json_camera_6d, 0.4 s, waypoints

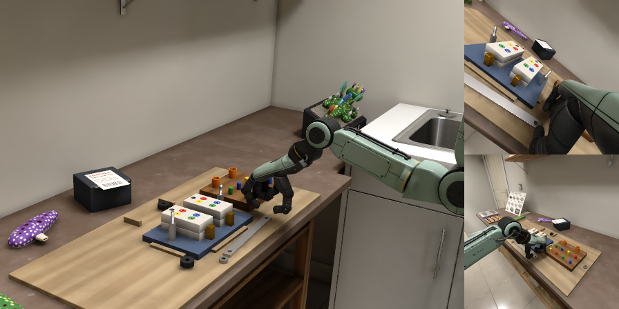R 89 145 1525, -5 94 33, -87 -21 45, 21, tips 22 28 129, 23 85 130, 8 52 90, -14 48 79. Base. Camera 1477, 5 -94 -33
{"arm": {"position": [0.089, 0.145, 1.525], "rotation": [-0.496, 0.266, -0.826, -0.867, -0.205, 0.455], "gripper": 0.021, "thumb": [0.022, 0.028, 0.129], "index": [0.023, 0.085, 0.130], "middle": [0.008, 0.052, 0.090], "ring": [-0.014, 0.048, 0.079]}, "base": [0.000, 0.000, 0.000]}

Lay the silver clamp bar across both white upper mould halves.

{"arm": {"position": [0.088, 0.155, 1.529], "rotation": [-0.495, 0.268, -0.827, -0.867, -0.206, 0.453], "gripper": 0.022, "thumb": [0.023, 0.027, 0.129], "index": [0.022, 0.084, 0.131], "middle": [0.008, 0.053, 0.089], "ring": [-0.014, 0.048, 0.079]}, "base": [-0.001, 0.000, 0.000]}
